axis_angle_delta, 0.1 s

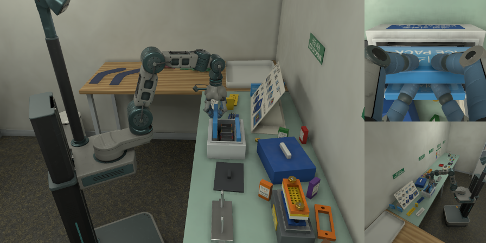R 592 -57 1039, 0 0 -100, 96 27 0, 30, tips 0 -25 156, 24 0 156, 0 25 156, -24 0 156. Base. Camera -34 -1209 1789, 31 80 -52, 92 -39 -5

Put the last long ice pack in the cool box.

position: -0.1 0.0 -2.5; rotation: -0.18 -0.62 0.76 0.1; gripper: 1.5; thumb: 0.0 1.7 -0.8; index: -2.7 -0.2 -1.6; middle: -0.2 -2.6 -1.5; ring: 3.0 -0.2 -1.8
base: 0.0 0.0 0.0
